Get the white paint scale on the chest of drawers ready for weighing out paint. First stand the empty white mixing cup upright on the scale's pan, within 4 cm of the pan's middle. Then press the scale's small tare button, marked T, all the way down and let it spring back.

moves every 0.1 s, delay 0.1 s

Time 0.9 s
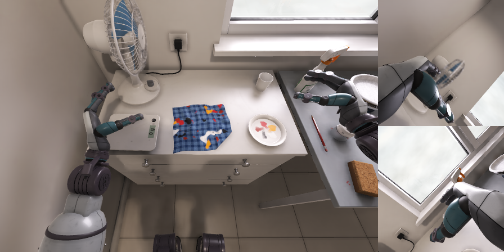C559 R599596350424523561562496578097t521500654i530616655m506618654e657586186 L446598332566494575572532438119t521513652i530370654m506370654e420640166

R496512528489512488500t499500500i500499500m500499500
R495512528489512488500t500511501i500492500m500496500
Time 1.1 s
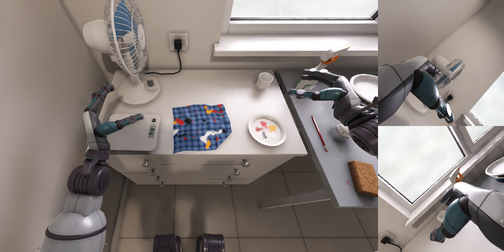C559 R598599356432535565568497573094t522500653i530615655m506616654e657588193 L446598332566494575572532438119t521513652i530370654m506370654e420640166

R495512527489511488500t500501500i500499500m500498500e507499548
R496512524489511488500t500503500i500498500e508494548
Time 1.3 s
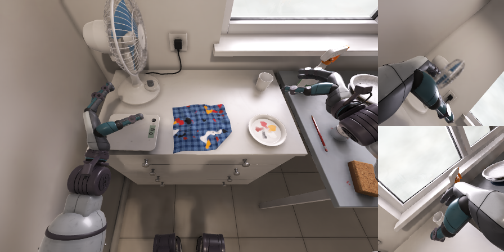C559 R598602362441545567573496568088t521505654i530611655m506615654e658591201 L446598332566494575572532438119t521513652i530370654m506370654e420640166

R498511522490510489500t500496499i500503500e502501545
R497512522490510490500e487524542
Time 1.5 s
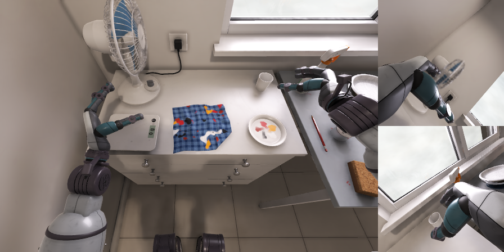C559 R597605366450554567578495562088t521505654i530612655m506614654e659590211 L446598332566494575572532438119t521513652i530370654m506370654e420640166

R495513523490510490500e475541542
R493514522490509490500e472539543
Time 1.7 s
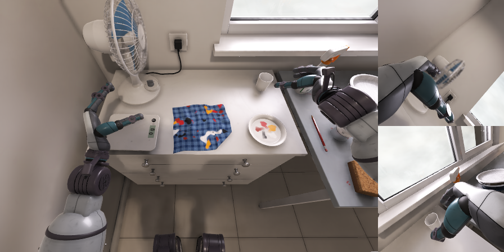C559 R597608371458562567582493557090t521503653i530613655m506614654e657594220 L446598332566494575572532439119t521513652i530370654m506370654e420640166

R494514520491508490500
R495511516493507492500
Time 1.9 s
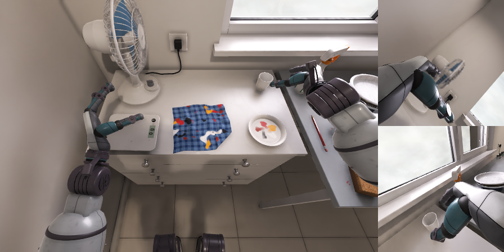C559 R596611375467569565585491553091t521502653i530613655m506614654e651602228 L446598332566494575572532438119t521513652i530370654m506370654e420640166

R496510512494506494500
R496509509495505495500
